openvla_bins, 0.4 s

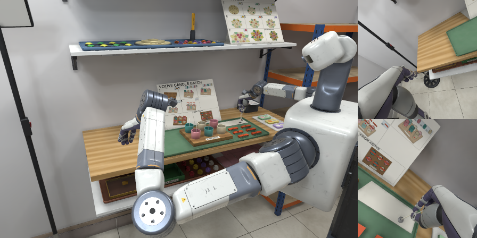R 419 -58 1627, -5 89 45, -43 -42 80, 0, tips 15 39 125, 17 54 126, 6 44 74, -9 40 65, -21 39 59. L -144 98 888, -1 92 39, 73 28 -62, 96, tips 15 12 123, 21 -106 124, 4 -106 125, -12 -107 122, -28 -104 102. Base. Camera 675, 2 -92 -39

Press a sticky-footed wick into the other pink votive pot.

127 123 125 129 129 126 0 128 128 128 128 128 128 128 128 127 127 128 127 128 128 127 128 128 128 128 128 128 255 128 128 128 128 128 128 128 128 128 128 128 128 128 128 128 128 128 128
